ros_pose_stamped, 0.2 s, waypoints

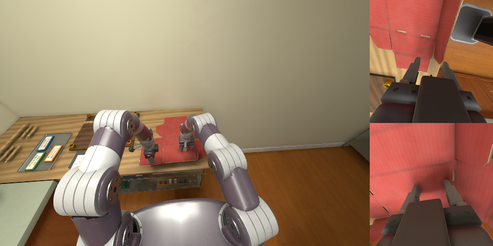R 526 -61 15, 1 0 -100, 1 -100 0, 65. L 434 149 100, 1 0 -100, -100 -1 -1, 56. Base. Camera 18 -6 843, 67 -6 -74, -9 -100 0
right_pose: {position: {x: 0.5264, y: -0.0610, z: 0.0149}, orientation: {x: -1.000, y: -0.006, z: -0.003, w: 0.000}}
right_gripper: {position: 0.0648}
left_pose: {position: {x: 0.4345, y: 0.1493, z: 0.0996}, orientation: {x: -0.710, y: 0.704, z: -0.002, w: 0.004}}
left_gripper: {position: 0.0560}
base: {forward: 0.0000, left: 0.0000, turn_left: 0.000}

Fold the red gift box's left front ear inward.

right_pose: {position: {x: 0.5250, y: -0.0616, z: 0.0028}, orientation: {x: -1.000, y: -0.006, z: -0.001, w: 0.004}}
left_pose: {position: {x: 0.4161, y: 0.1600, z: 0.0582}, orientation: {x: -0.710, y: 0.704, z: 0.004, w: 0.002}}
base: {forward: 0.0000, left: 0.0002, turn_left: 0.000}
